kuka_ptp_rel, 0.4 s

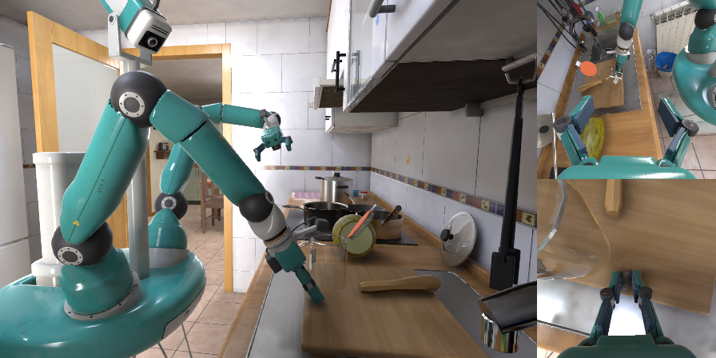R joints -11 27 120 -80 14 66, 543 -120 940, 52 14 -84, 27 -96 0, 17. L joints 17 2 90 38 91 57, 408 217 1235, 13 -83 -54, -94 7 -33, 96. Torso joints 537. Camera 530 -739 1247, -14 99 -10, 99 14 0

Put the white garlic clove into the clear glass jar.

R: PTP_REL {A1 -4.39, A2 -4.85, A3 -4.97, A4 32.95, A5 11.46, A6 -24.06}
R: GRIP(0.9)
L: PTP_REL {A1 0.03, A2 -0.08, A3 0.10, A4 0.01, A5 0.00, A6 -0.05}
